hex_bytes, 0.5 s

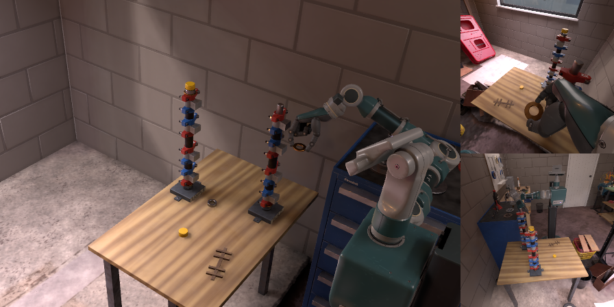R 278 870 1335, -23 87 -44, -89 -1 45, 25, tips 15 19 124, 15 71 125, 7 45 62, -10 42 56, -22 42 51. Base. Camera 1248, 4 57 82, 100 -6 0

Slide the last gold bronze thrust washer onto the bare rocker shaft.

687A302D86FF8009DDE64800800800800800800800800800800800800800800800800800800
